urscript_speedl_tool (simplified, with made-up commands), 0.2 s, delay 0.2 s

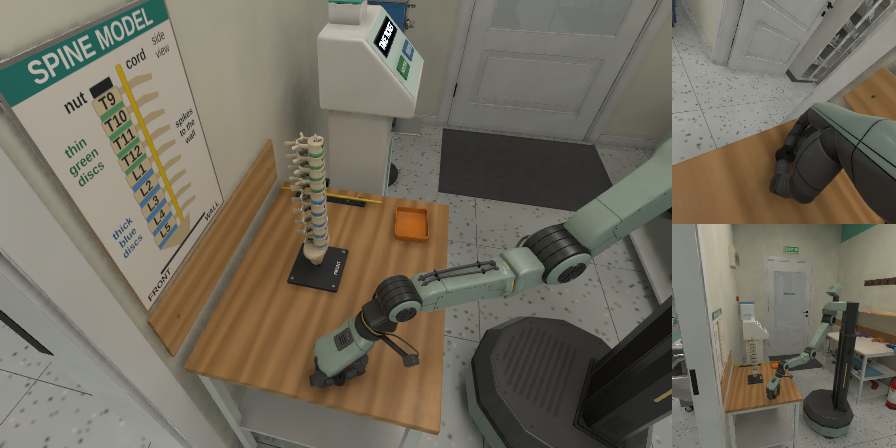R 1 824 340, 0 100 0, -95 0 -30, 11, tips 22 35 129, 23 78 131, 8 52 89, -14 48 79. Base. Camera 825, -1 71 71, 100 1 0

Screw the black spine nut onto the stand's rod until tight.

speedl(in_tool([0.000, 0.000, 0.000, 0.00, 0.00, 0.00]), a=5)
rq_move(255)
set_thumb([0.002, 0.006, 0.000])
set_index([0.005, -0.004, 0.004])
set_middle([0.000, 0.000, -0.013])
set_ring([0.000, 0.000, -0.015])
set_base([0.000, 0.000, 0.00])
